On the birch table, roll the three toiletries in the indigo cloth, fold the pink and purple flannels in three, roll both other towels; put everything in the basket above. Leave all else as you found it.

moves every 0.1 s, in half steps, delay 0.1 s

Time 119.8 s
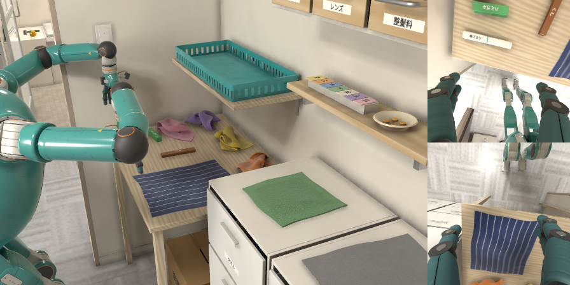C526 R429673578500600501444499583126t500425646i512574647m488574647e446625505 L397666684501600500555500416126t500575645i512426647m488426647e325618704

hold
R500492500 L500490500
R500474500501500498500e496492500 L500470500501500498500e498492495
R500454500502500496500e489480499 L500450500502500496500e497476489
R500442500502500496500e485466499 L498440499502500496500e495460484
R498444499e482466499 L496446498e496462482
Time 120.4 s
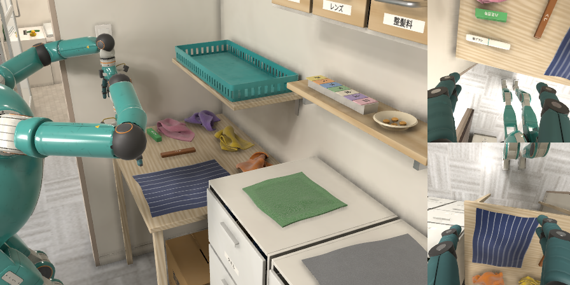C526 R429663578502600502444499583126t500425646i512574647m488574647e444620505 L397655684503600502555500416126t500575645i512426647m488426647e324613702

R498450499500500500500e480464498 L498450499e496458478
R500462500e477468497 L500464500e495460475
R500480500499500502500e474478497 L502484501499500502500e496470473
R502500501498500504500e478492499 L502504501498500504500e500484475
R502512501498500504500e489506503 L502516501498500504500
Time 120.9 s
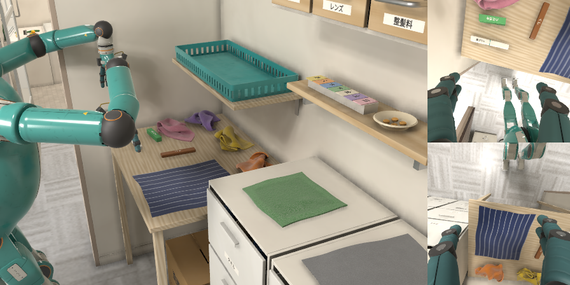C526 R429654578501600502444499583126t500425646i512574647m488574647e438613505 L397646684502600501555500416126t500575645i512426647m488426647e323603695

L502514501
hold
L500490500
hold
B505499494
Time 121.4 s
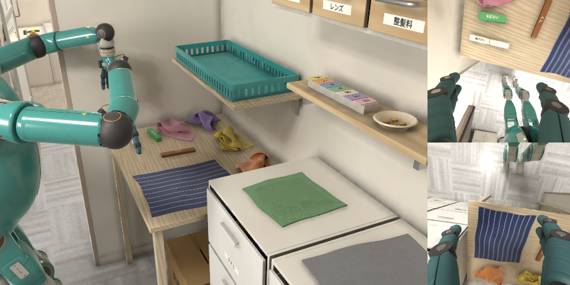C526 R429656578500600501444499583126t500425646i512574647m488574647e438614505 L397648684501600500555500416126t500575645i512426647m488426647e324604695

B518498479
B533496462
R510504503499500502500 B544494450
B547493447
B540494454
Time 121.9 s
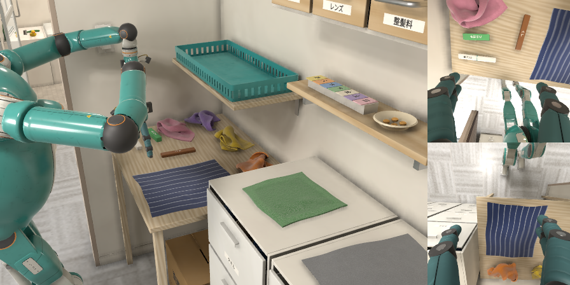C526 R447656570500600501457499590126t500425646i512574647m488574647e444614496 L430649680501600500542500409126t500575645i512426647m488426647e359604700

R496496499 B526496469
B510499488
hold
hold
hold
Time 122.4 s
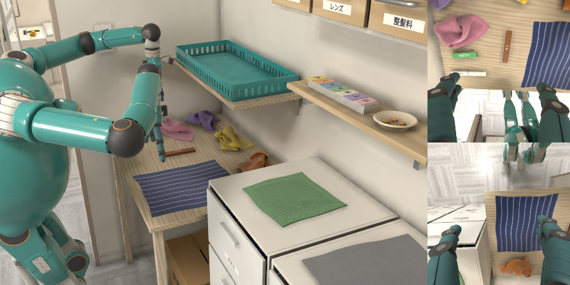C526 R452655566501600501462499592126t500425646i512574647m488574647e446614493 L441648676501600500537500407126t500575645i512426647m488426647e372604701

hold
hold
hold
hold
hold
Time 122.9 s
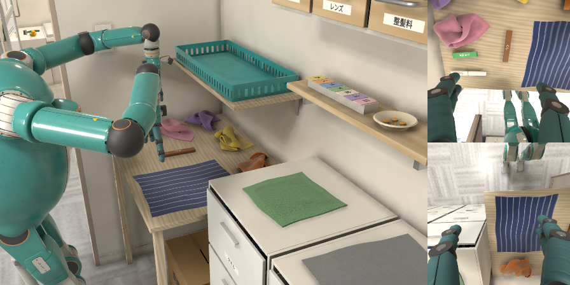C526 R452656566500600501462499592126t500425646i512574647m488574647e446614493 L442648676501600500537500407126t500575645i512426647m488426647e372604701

hold
E502503
E515520
E533544
E546562
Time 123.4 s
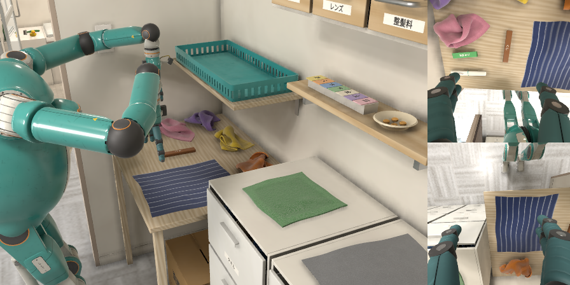C526 R452656566500600501462499592126t500425646i512574647m488574647e446614493 L442648676501600500537500407126t500575645i512426647m488426647e372604701

E544560
E529540
hold
hold
hold
